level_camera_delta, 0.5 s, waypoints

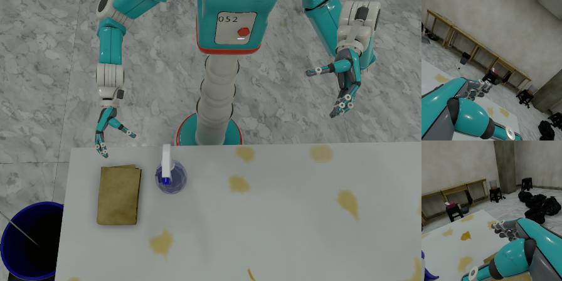R -173 691 244, 58 44 -68, -77 3 -64, 63, tips 10 -8 81, 14 69 82, 3 70 83, -8 70 80, -19 69 68. L 215 429 252, -84 9 -53, -54 -13 83, 63, tips 10 8 81, 14 -69 82, 3 -70 83, -8 -70 80, -19 -69 68. Camera 964, 6 93 35, 100 -6 0

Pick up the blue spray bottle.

R549574538502503506500 L501500500500500500500
